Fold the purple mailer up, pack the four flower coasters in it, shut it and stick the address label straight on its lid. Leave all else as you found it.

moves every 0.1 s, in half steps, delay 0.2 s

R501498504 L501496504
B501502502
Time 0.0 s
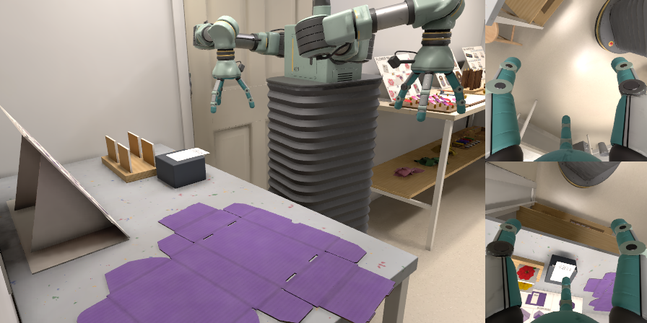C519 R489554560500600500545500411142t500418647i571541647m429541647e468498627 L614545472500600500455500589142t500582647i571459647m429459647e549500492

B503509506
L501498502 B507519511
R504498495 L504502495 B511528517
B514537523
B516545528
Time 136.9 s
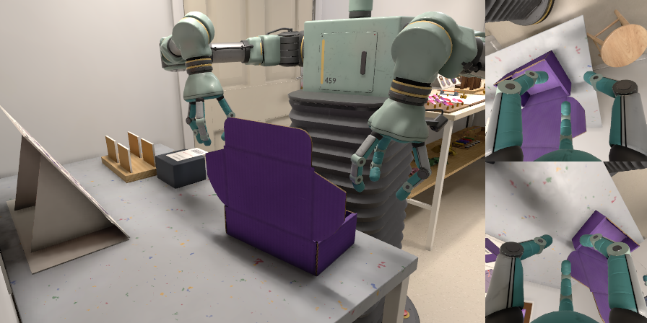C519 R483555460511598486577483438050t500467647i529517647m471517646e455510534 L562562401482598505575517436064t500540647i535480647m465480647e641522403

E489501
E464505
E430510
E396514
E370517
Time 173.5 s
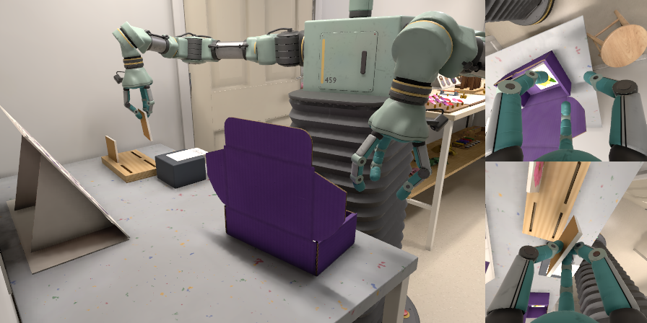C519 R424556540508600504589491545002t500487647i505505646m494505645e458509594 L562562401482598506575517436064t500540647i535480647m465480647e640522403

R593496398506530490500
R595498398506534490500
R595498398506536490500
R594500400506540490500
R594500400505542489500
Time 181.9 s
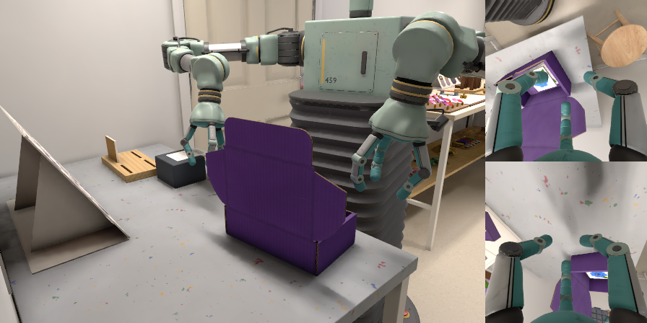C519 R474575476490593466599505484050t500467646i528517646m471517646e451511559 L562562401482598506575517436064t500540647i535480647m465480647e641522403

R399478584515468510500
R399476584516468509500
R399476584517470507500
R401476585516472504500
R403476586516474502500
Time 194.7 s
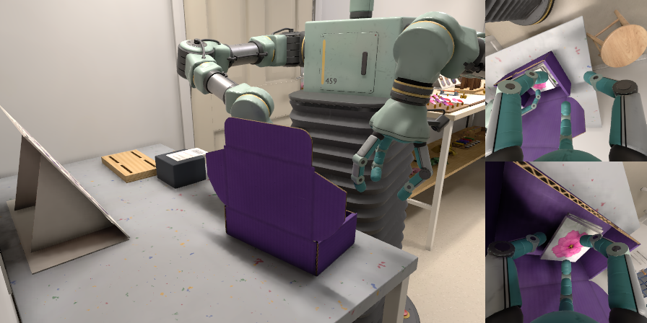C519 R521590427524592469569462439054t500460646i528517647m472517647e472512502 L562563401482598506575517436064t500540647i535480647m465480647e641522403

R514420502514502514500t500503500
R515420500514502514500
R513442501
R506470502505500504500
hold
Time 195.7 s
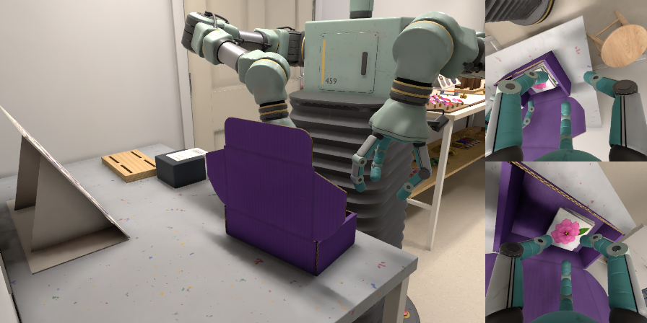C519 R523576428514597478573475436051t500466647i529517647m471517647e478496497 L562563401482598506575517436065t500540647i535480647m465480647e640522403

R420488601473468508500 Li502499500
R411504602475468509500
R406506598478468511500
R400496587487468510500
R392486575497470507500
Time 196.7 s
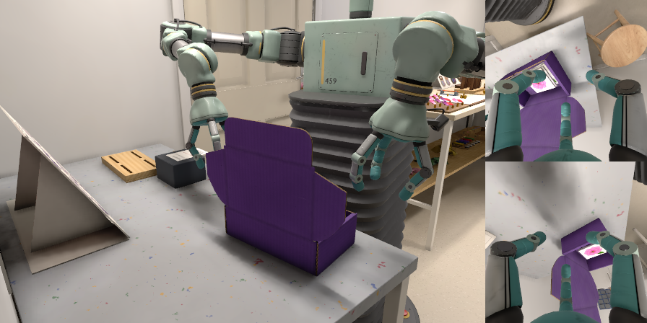C519 R480568460519595474593475473071t500456647i538522647m462522647e454498543 L562562401482598505575517436071t500544647i538478647m463478647e641522403

R381496523525494493500e507502466
R417500518
R461500512505498498500
R491498505
hold
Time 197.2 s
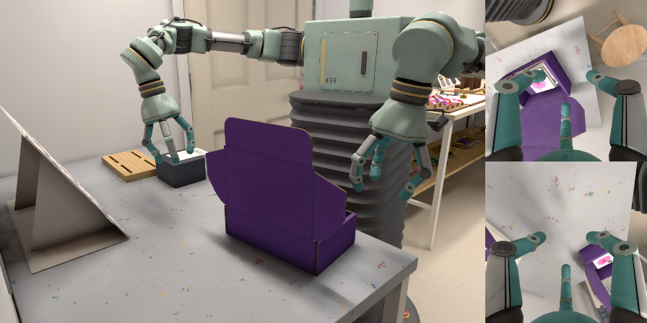C519 R458567464525596491593473473072t500456647i538522647m462522647e454498539 L562563401482598506575517436071t500544647i538478647m463478647e641522403

hold
hold
hold
R502498501 L502498501
R503500499
hold
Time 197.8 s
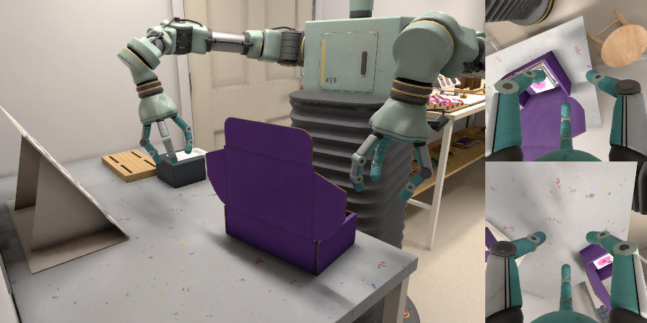C519 R458567464525596491593473473072t500456647i538522647m462522647e454498539 L562562401482598506575517436071t500544647i538478647m463478647e641522403

hold
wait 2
R501494503 L502494501
R501482503e502488490 L502482501e496486500
R501466503e502470490 L502466501e496470500
R501448503e502452490 L501448503e494452500
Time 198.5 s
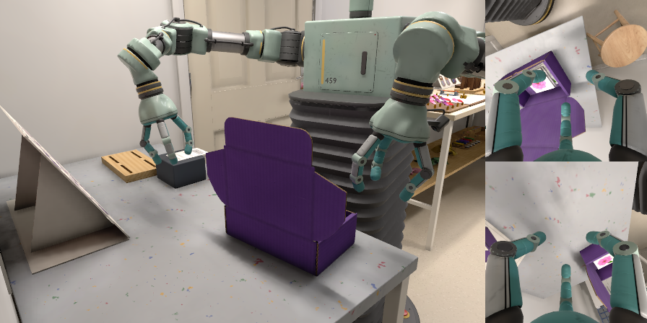C519 R458567464525596491593473473072t500456647i538522647m462522647e455498538 L562562401482598506575517436071t500544647i538478647m463478647e641522403

R503436503e503446493 L501436503e494442500
R503436503e503448493 L501436503e494442500
R501440503e502450490 L501440503e494446500
R502444501e502450490 L501444503e494450500
R502446501e502450490 L501446503e494450500
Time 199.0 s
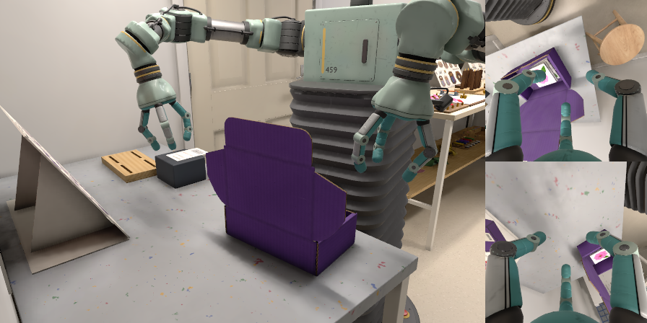C519 R458555464525596491593473473072t500456647i538522647m462522647e455486538 L562551401482598505575517436071t500544647i538478647m463478647e641509403

R502448501e502454490 L501448503e494452500
R501450503e501456492 L501450503e494454500
R501450503e501456492 L501448503e494454500
R501448503e501454492 L501448503e494454500
R501456503e502456490 L501456503e496458500
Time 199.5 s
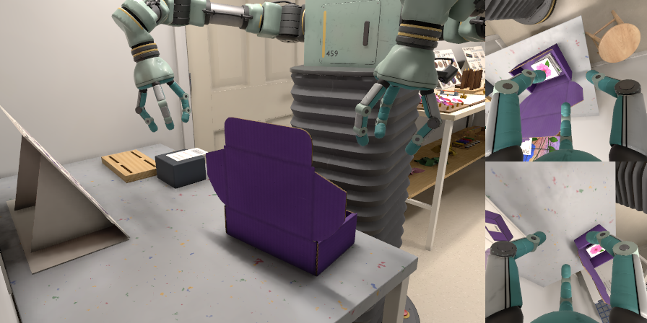C519 R458544464525596491593473473072t500456647i538522647m462522647e455475538 L562540401482598506575517436071t500544647i538478647m463478647e641498403

R501468503e502468490 L501470503e495468502
hold
L502494501
L502498501
R503498503
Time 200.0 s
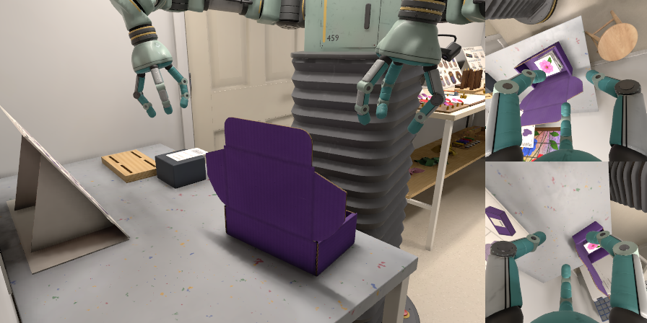C519 R458537464525596491593473473072t500456647i538522647m462522647e454468538 L562533401482598506575517436071t500544647i538478647m463478647e641492403

hold
hold
B500502499
B501508494
B503518486
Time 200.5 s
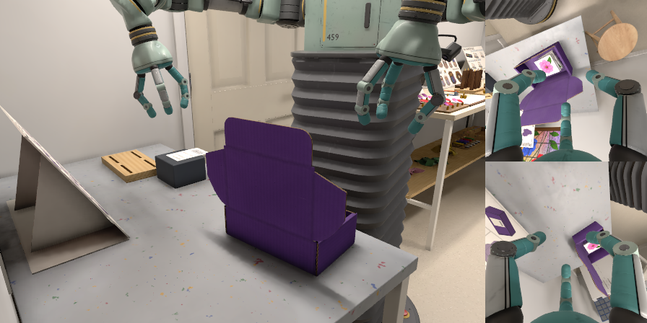C519 R458537464525596491593473473072t500456647i538522647m462522647e455468538 L562533401482598506575517436071t500544647i538478647m463478647e641492403

B505530478
R509496493501500503500 B507540471
B508549465
B509555460
B510561456
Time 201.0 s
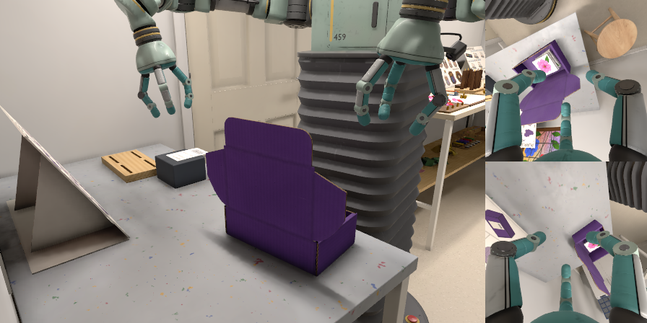C519 R462537464524596489590474467072t500456647i538522647m462522647e466468537 L561532394483598507571517431071t500544647i538478647m463478647e641492388

B512564453
B513566451
B512566451
B511565453
B511561456
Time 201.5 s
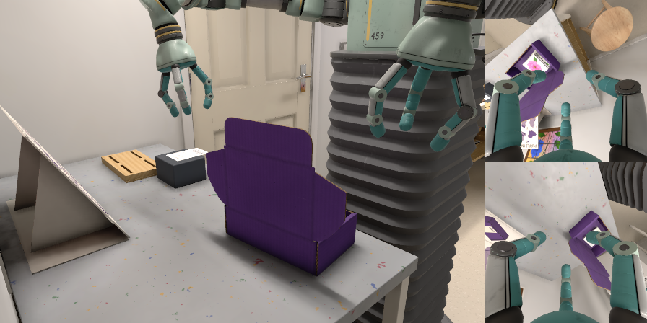C519 R473537460522597486584474452072t500456647i538522647m462522647e489468532 L560533375484598509558517421071t500544647i538478647m463478647e636492356

B510555460
B508548465
R498498508 B506539471
B505529478
B503519486
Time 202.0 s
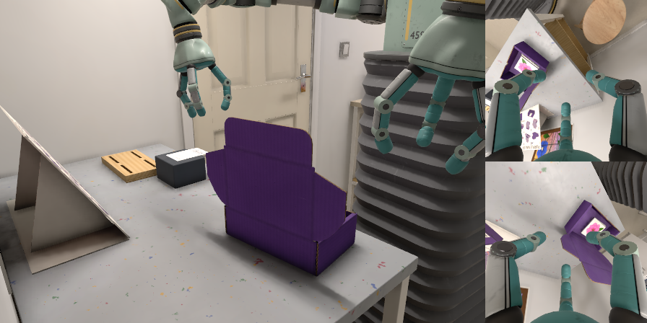C519 R482537455519597483576474441072t500456647i538522647m462522647e507468526 L556533358485598512547518413071t500544647i538478647m463478647e629492331

hold
hold
hold
hold
hold
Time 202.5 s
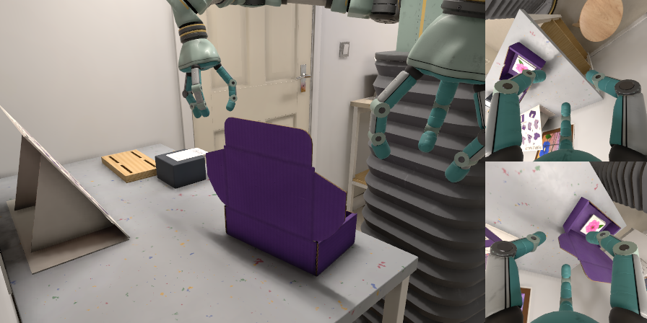C519 R484537454519597482574474438072t500456647i538522647m462522647e510468524 L554533355486598512543517412071t500544647i538478647m463478647e628492326

hold
R509492472 L493490526504492500500
R515492446 L479486558506482500500
R510504414 L458500585508476500500
R500524398 L442528589508474500500
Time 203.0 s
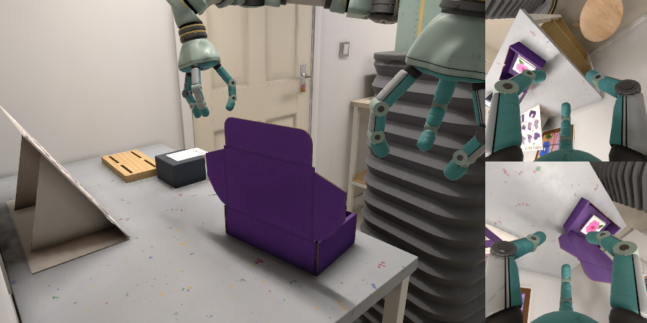C519 R484537452519597482574474438072t500456647i538522647m462522647e510467521 L554532357485598513546518413071t500544647i538478647m463478647e625491327

R503542390 L430544592510474502500
R516548396500500500500 L426548592510474502500
R520536430e502524426 L430550590510474502500e419546550
L438550581508480502500e427550552
L459538557504486502500
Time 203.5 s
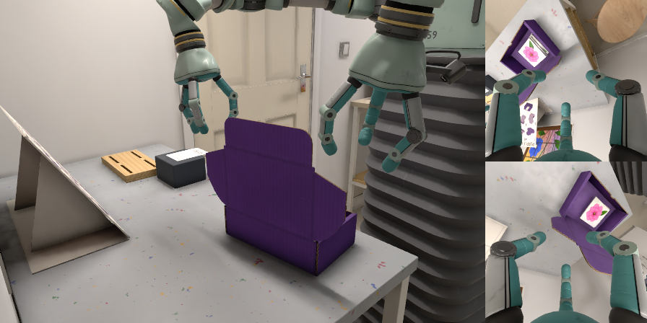C519 R486544430520597483574474438072t500456647i538522647m462522647e509473500 L539539377483597516562524425071t500544647i538478647m463478647e609496335

L481516530502494502500
R502496504 L496502510
hold
hold
hold
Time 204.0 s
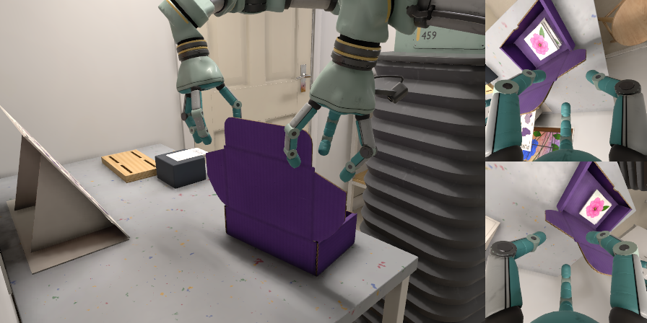C519 R487545428519597482574474438072t500456647i538522647m462522647e509473499 L532545386481597518567526431071t500544647i538478647m463478647e603501339

hold
hold
R504496504
hold
hold
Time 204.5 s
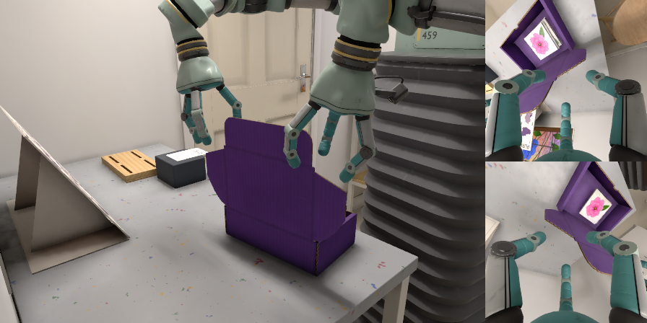C519 R487545428519597483574474438072t500456647i538522647m462522647e509473499 L532545386481596518567526431071t500544647i538478647m463478647e603501339

hold
R504538502 L500538504
R504574500500502500500 L496572506500498500500
R508576498502510498500 L494574508502490498500
R506540494504522498500 L492538506504478496500
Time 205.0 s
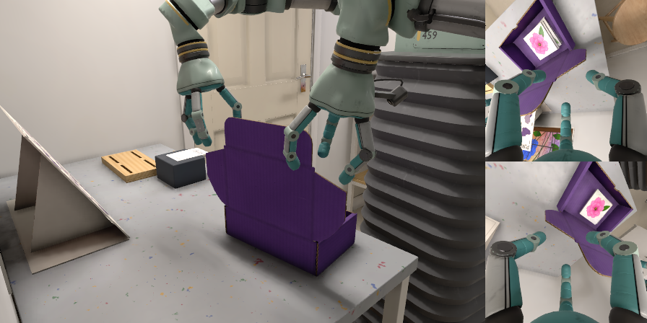C519 R487550428519597483574474438072t500456647i538522647m462522647e509476499 L532551386481597518567526431071t500544647i538478647m463478647e603505340

R506506492506530496500 L492506506506470496500
R508496492506532496500 L494496506506468494500
R510496492506532494500 L494496506506468494500
R508498494506532494500e503494478 L494498504506468494500
R506498498506530494500 L498498504506470496500
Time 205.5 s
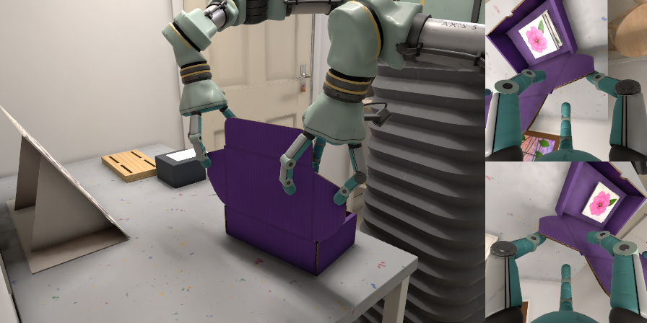C519 R488556426519597482560475424072t500456647i538522647m462522647e509479497 L530556387481597518580526446071t500544647i538478647m463478647e602507342

R504498504506528496500 L502498504506472496500
R506498508506526496500 L508496504506474496500
R506496510506526496500 L510496506506474496500
R508496512506528496500 L512498506506472494500
R508498512506530494500 L512498508506470494500
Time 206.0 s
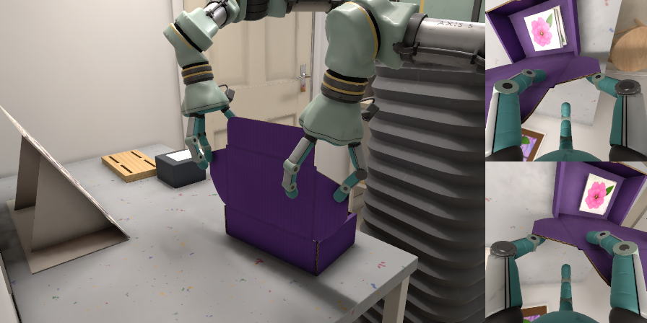C519 R488556426519597483541476412072t500456647i538521647m462522647e509476496 L530556388481596518591525466072t500544647i539478647m463478647e602506341

R510498512506532494500 L512498510506468494500t500501499i499499500
R510498510506534494500i499502500 L510498510506466494500
R512498508506534494500e498506500 L508498512506466494500
R514498506506532494500i498503499e500508500 L506498512506468494500i497498500e496504506
R516498506506530494500 L506498514506470494500
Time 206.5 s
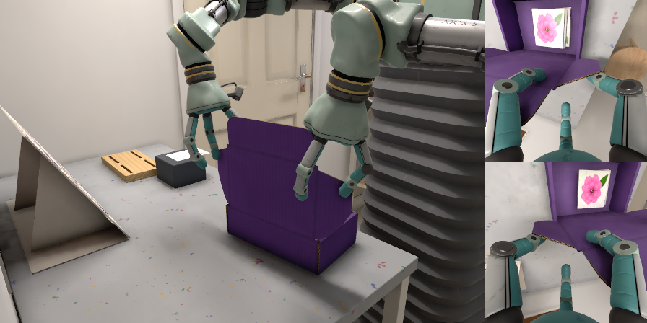C519 R490556429519597483518479404072t500456647i539521647m462522647e509474499 L532556389481597518597521489072t500544646i540479647m463478647e602505341

R518500506506526496500 L504500516506474496500i497497500
R526496505500512494500i498503500 L505496524506488502500
R534490503492496494500 L503490532506504508500i498496500
R540486503486484494500 L503488540506516512500t500499501
R542486503486478494500t500502500i500500501 L501486542504522514500i500498500
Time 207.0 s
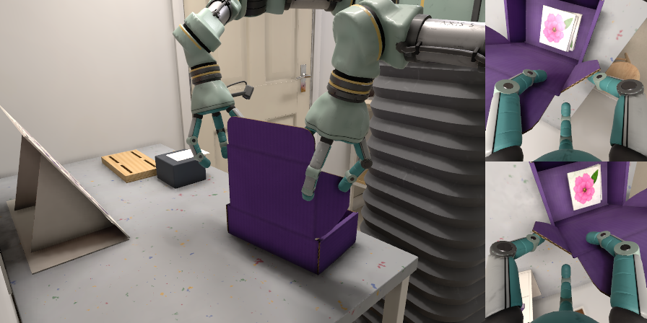C519 R494556429521596481504480402072t500455647i537523646m462522647e509474501 L532556393479596519598521503072t500545646i537478647m463478647e602506341

R540488503484474498500i501499500 L501488540500526518500i501500500
R540492503482470502500t500504499 L499490538496530518500t500496500i502502500
R538494501480468504500i501499500 L499494538492534520500
R536496501482468506500t500505499 L499494536492534518500
R526494499486478504500 L501494526494524514500t500496499
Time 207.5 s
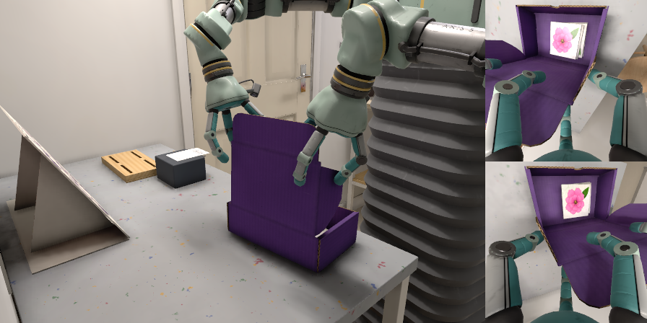C519 R502554430525593474524468408073t500454646i537523646m462522647e508476509 L532554401472593524593532484072t500546647i537478647m463478647e602509343

R516496500494488502500 Lt500496499
Rt500504500 Lt500496499
hold
Rt500504500
Rt500504500
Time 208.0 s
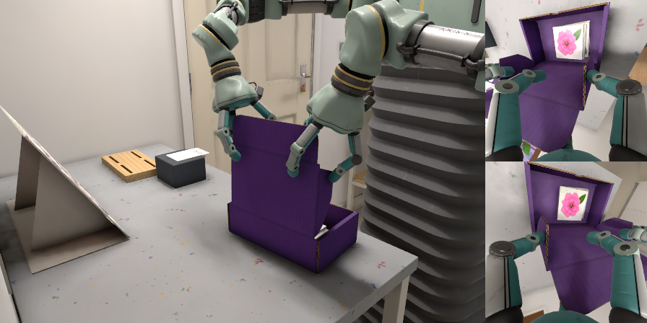C519 R505554429526592472534464413072t500456647i538522647m462522647e508478511 L532554405469592524589537473071t500544647i538478647m463478647e601511344

hold
hold
R504498504498500502500 L504498504498500502500
R516506520492500506500 L516506516492502508500
R531514535484500512500e503506560 L533514531486506514500
R543520549478498519500 L543520543480508520500
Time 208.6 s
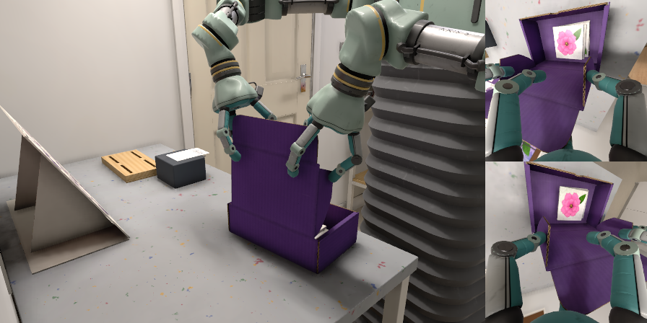C519 R505554429526592472534464413071t500457647i538522647m462522647e508478511 L532554404469592524589537473071t500544646i538478647m463478647e601511344

R547520553474498521500 L545522547479508523500
R543524549473498523500t500501499 L543526543475506525500
R539532541471500525500 L539532539473504527500e499554532
R535536535471500529500t500499500 L535536533471502529500t500499500e499562538
R535538531469500529500 L533540531471500531500
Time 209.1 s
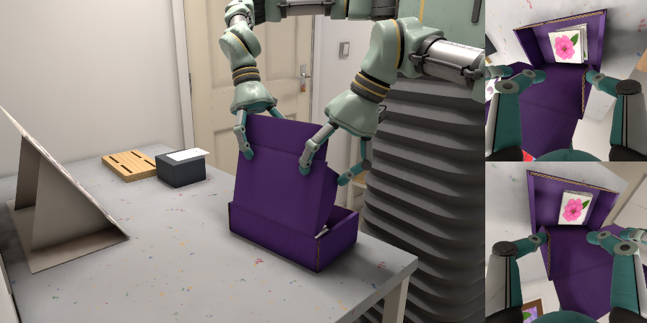C519 R513559439513589456541455421071t500458646i538522647m461522647e511482532 L540559413455589512580546462071t500542646i538478647m461477647e602518347

R533540529469500531500 L531542527469500531500t500500501m501501499
R529542525469500531500m502499500 L529544525469498531500
R525546523469500531500t500499500 L527544523469498531500t500501500m501502499
R520544522471498529500 L524542521471500527500m501502500
R510528518489494526500 L522528509474506511500
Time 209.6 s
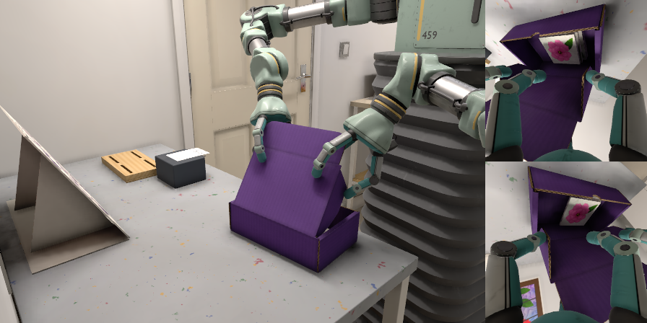C519 R518568445495577437552448432072t500457646i538522647m461522647e519498549 L545568418436577493569553450072t500543647i538478647m461477646e603534358

R498510514509490524500m502499500 L518512496478510491500
R486498508524488521500t500501500 L514498486479514476500m502502500
R484496508528486521500 L512494482481514470500e472468493
R484496508530486519500m503498500 L512494482481514468500m503502500
R486494510530484519500 L514494484481514468500
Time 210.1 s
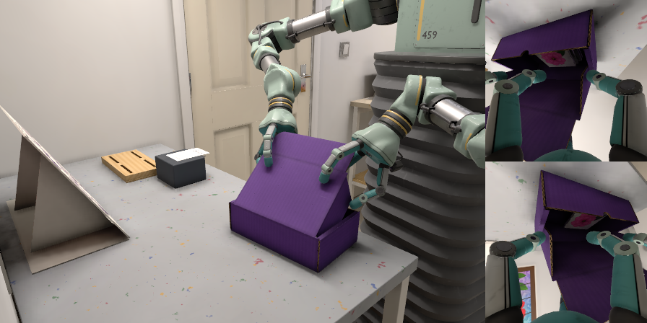C519 R519572449485575435565458436073t500456647i538522647m461523647e521501551 L549572419435574483565542437073t500544646i538478647m460477646e603537361

R488492510530482517500 L514492486483518468500m503502500
R488488510530478515500m503497499 L514488486487522470500
R488486510530476513500 L514486486489524470500
R488486508532476513500 L514486486489524470500m504502500
R488486508532476513500 L516488486487524470500
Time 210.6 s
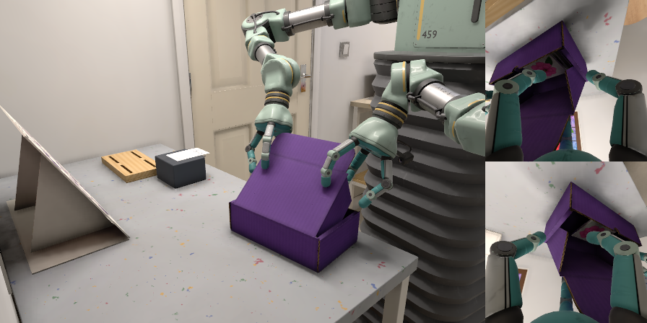C519 R515571451482585451578481440072t500456647i538522647m461522647e516493543 L551571415451585481563519424072t500544646i538478647m461478647e597529359

R490486508530476513500 L514488486489524470500
R492488508530476507500 L512488490493524470500
R494490506528476503500e483454446 L508490492499524470500
R496490502530476499500 L508490494501524470500
R494490500528478499500m503500500 L506492492503522472500m504501499
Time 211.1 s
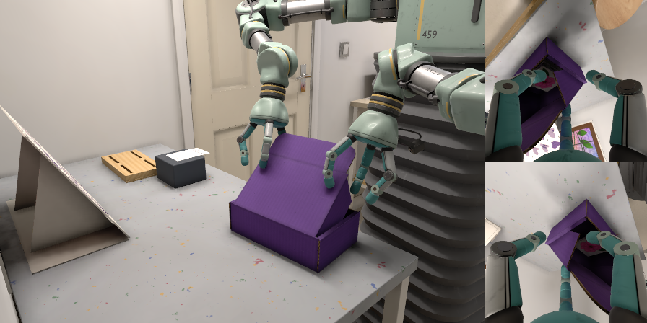C519 R512569453482592466588499452072t500456647i538522647m462521646e513485536 L554570413466592481551501414072t500544646i538478647m461478647e593521357

R496492500530478497500 L506492492503522472500
R498494502528480497500 L506496494503522472500m505501499
R504508508526484491500 L510510502507516476500
R512526512524492485500m502501500 L514526510513508478500m504500500
R516538516522498481500m501501501 L518538516520502480500e528552505
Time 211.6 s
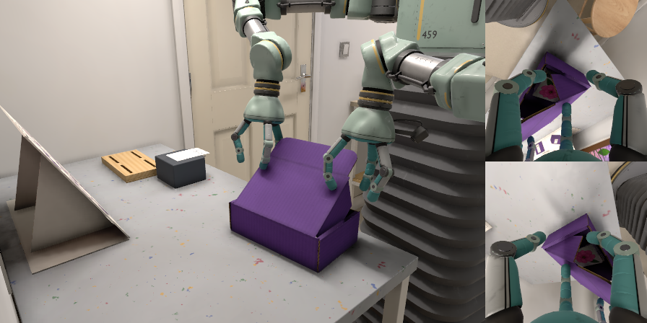C519 R511568455488598486595507470071t500456647i538522647m463521646e509475523 L555568411486598488533493406071t500544646i538478647m462479646e592517355

R518542516522500482500 L518542516522500480500
R518544514522508482500 L516544516522492480500m503499500
R518542510520516482500m501501500 L512542514520484482500
R520530504514528488500e497526466 L504530516512472488500m502498500
R524514499508538496500e500526486 L500514520504462494500m500499500
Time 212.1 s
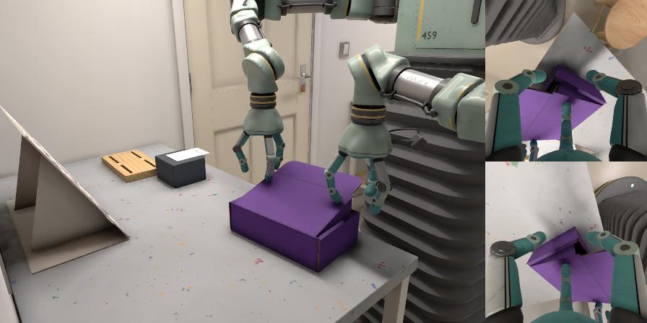C519 R514577458502600502595499470071t500456647i538522647m462521647e508479514 L559577415502600502533501406070t500544646i538478647m464479646e597526356

R526502495504544502500 L497502524498456498500
R526498495502546504500 L497496524496454498500m498499500
R526498493500546504500m499501500 L495498524496454498500m497500500
R526500495500542504500 L497500522496456498500
R518498496500530504500 L498498514498470500500
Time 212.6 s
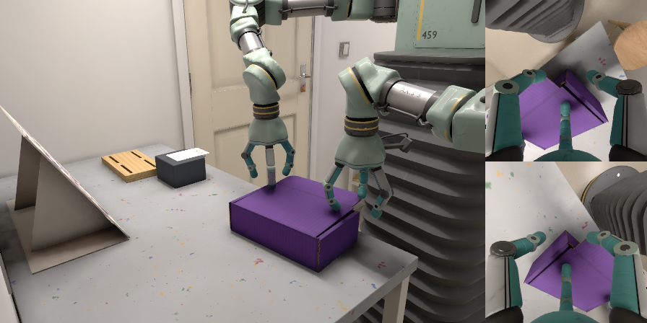C519 R518580458506600506584498446071t500456647i538522647m464522647e508482512 L558580419505600506556502417070t500544646i538478647m465478646e596527358

Rm499502500 L500498506m498499500
Lm498498501
Rm498501500 L502498500
hold
R504498500 Lm499499500
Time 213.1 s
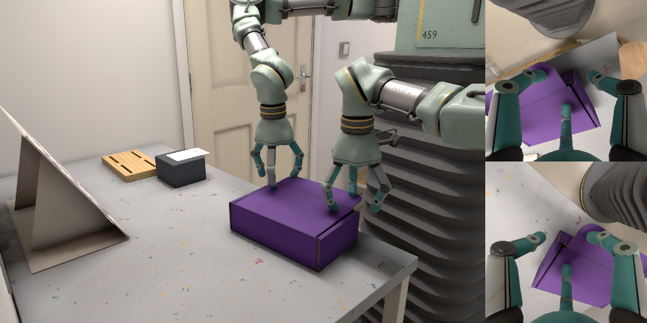C519 R521580457505600505572500430072t500456647i538522647m462523647e508481511 L557580422504600505572500430071t500544646i538478647m462479647e593526360

R506500502498500502500m500499500 L502500504496502504500e500510508
R510502506494502508500 L502502506492502508500
R510506508486502514500 L504506510486502514500
R512508510478502520500 L506508508480500518500
R510510508475500525500 L508510508475500523500
R508510506475500527500 L508510506473500525500
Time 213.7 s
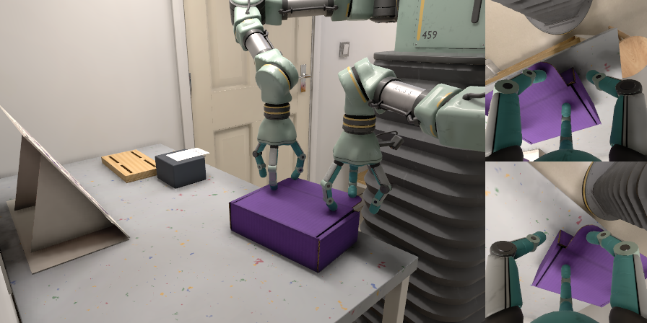C519 R522581458498600498571500430072t500456647i538522646m461522647e509483515 L557581422497600498571501430071t500544646i537479646m462478646e592527362

R506510502475500527500 L506510504473500527500
R504510500475500527500 L504512502475500527500
R502512500473500527500 L502512500475500527500i502499501
R502510500475500525500 L502512500475500525500i502498501
R502508500482500518500i501500501 L502508498480500516500i503498501e489508524
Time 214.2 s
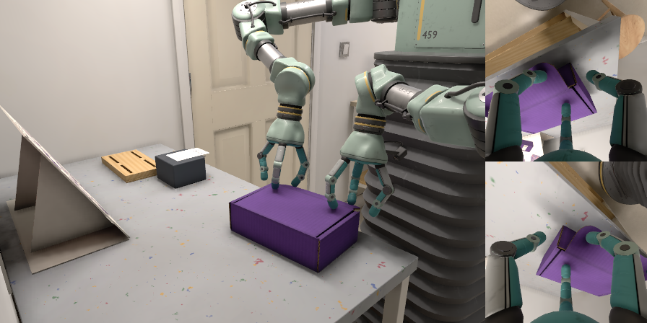C519 R522584458479595479571500430072t500456647i538522646m462522647e510491526 L558584423478595479571501430071t500544646i537479646m461478646e588527367

Le496508514
R500500498i502500501
Li504497501
hold
hold
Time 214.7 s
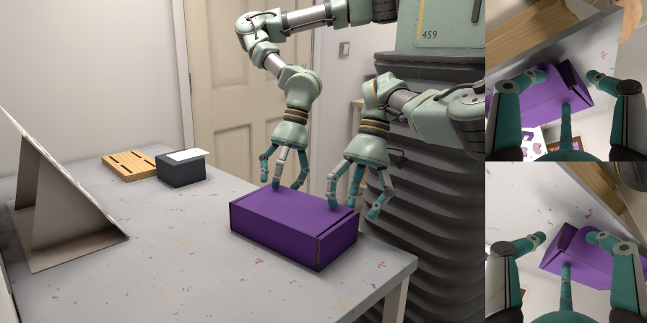C519 R522584458472592472571500430072t500456647i538521647m462522647e512496530 L557584423471592472571500429071t500544646i537479646m461478646e586527370

R508460508508500492500 L510462508508500492500t500505500i508495501m496498500
R518420516516500484500i502501500 L518422516516500484500t500514500i517490500m489493500
R524388521522500480500 L525388523521500478500t500521500i526485498m482490500
R522388517525500477500i500501500 L525388525521502477500t500523500i526485497m478487500e464410483
R496418486521508477500i499500500 L501416530516514480500t500519501i517490499m480489500e474446499
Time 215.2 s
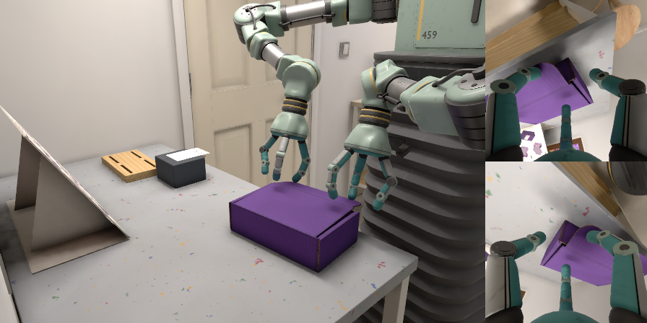C519 R524574460478595478571500430073t500456647i539522647m462522647e511486530 L559575425478595478571500429099t500556647i553469647m452472647e582518368

R465452447515516478500 L471452533508528484500t500511500i506496500e482484516
R440478417510524480500 L447480535500538488500t500507499i500500501e485512532
R430486408508526480500 L437490535498540490500t500505499
R428486408506526482500 L437490535498542492500t500503500
R430488410506524482500 L439490535498542494500t500501500
